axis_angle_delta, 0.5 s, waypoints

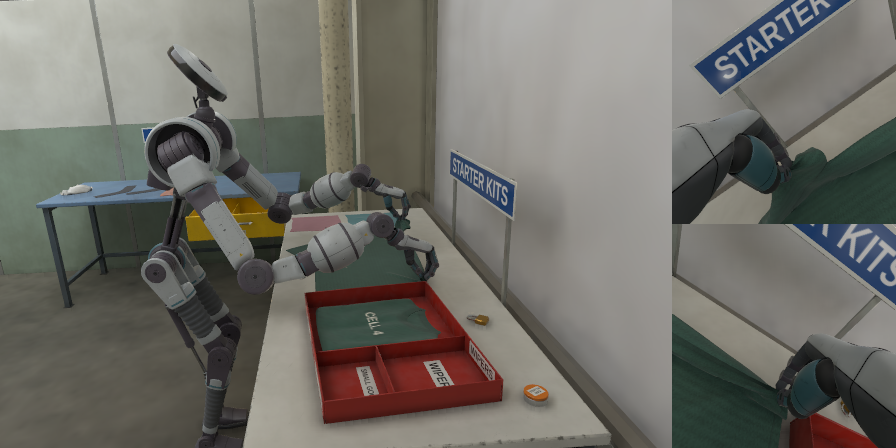R 851 -270 864, 18 0 -98, 98 -1 18, 0, tips 21 53 151, 30 70 155, 6 67 152. L 847 178 946, 26 -2 -97, -96 8 -26, 0, tips 21 -52 152, 29 -68 155, 5 -66 153. Base. Camera 505 -1814 1539, 3 96 -29, 100 -4 -4

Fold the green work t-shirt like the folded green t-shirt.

right position: -1.9 0.1 0.0; rotation: 0.01 -1.00 0.00 3.2; thumb: 0.3 2.1 -0.9; index: -0.1 -1.9 -0.8; middle: 0.0 -0.4 -0.2
left position: -6.4 0.0 -1.0; rotation: 0.00 -0.83 0.56 5.1; thumb: 0.4 -2.3 -1.0; index: 0.0 1.9 -0.8; middle: 0.1 0.6 -0.3
base: 0.0 0.0 0.0
